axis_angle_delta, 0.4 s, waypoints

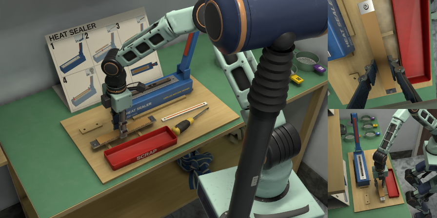R 441 309 808, -1 -1 -100, -97 -26 1, 31. Camera -561 508 1806, 70 -25 -66, -32 -95 2

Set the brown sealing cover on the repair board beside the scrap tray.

position: -0.1 0.1 -1.5; rotation: 0.78 -0.63 0.03 0.3; gripper: 0.0
